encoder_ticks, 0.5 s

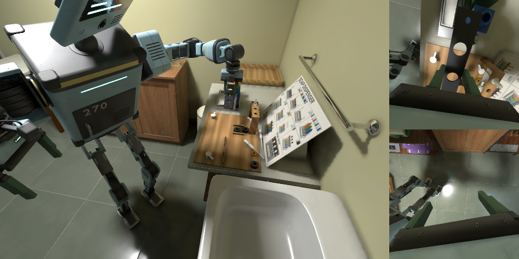R joints 124 70 -69 134 -72 99 -162, 363 -274 296, 10 12 -99, 75 -66 -1, 110. L joints -32 75 67 112 85 -98 -49, 330 567 167, 1 0 -100, 84 54 1, 41. Torso joints 392. Base. Camera 823 -210 657, -54 54 -64, 72 70 -1
3458,2846,1267,3569,1231,3172,203,110,1684,2905,2808,3321,3018,935,1490,41,392,0,0,2048

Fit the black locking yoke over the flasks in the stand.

3459,2845,1267,3569,1232,3173,203,110,1710,2849,2867,3078,2947,883,1184,35,392,0,0,2048
